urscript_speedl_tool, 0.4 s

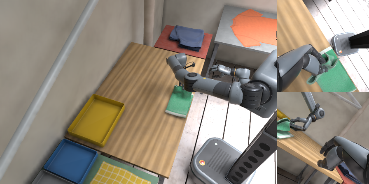R 558 1155 1188, -58 77 29, -69 -64 33, 23, tips 17 27 124, 25 67 124, 6 67 125, -14 67 121. L 325 1154 1046, -7 61 -79, -34 -76 -55, 1, tips 17 -33 125, 24 -51 125, 6 -50 124, -13 -47 121. Base. Camera 1234, 0 75 66, 100 0 0

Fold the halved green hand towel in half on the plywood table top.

speedl(in_tool([0.000, 0.000, 0.000, 0.00, 0.00, 0.00]), a=5) # right
rq_move(193) # right
set_thumb([0.000, 0.000, 0.000]) # right
set_index([0.000, 0.000, 0.000]) # right
set_middle([0.000, 0.000, 0.000]) # right
set_ring([0.000, 0.000, 0.000]) # right
speedl(in_tool([0.009, 0.007, 0.005, -0.01, 0.02, -0.01]), a=5) # left
rq_move(255) # left
set_thumb([0.000, 0.000, 0.000]) # left
set_index([0.000, 0.000, 0.000]) # left
set_middle([0.000, 0.000, 0.000]) # left
set_ring([0.000, 0.000, 0.000]) # left
set_base([0.000, 0.000, 0.000])
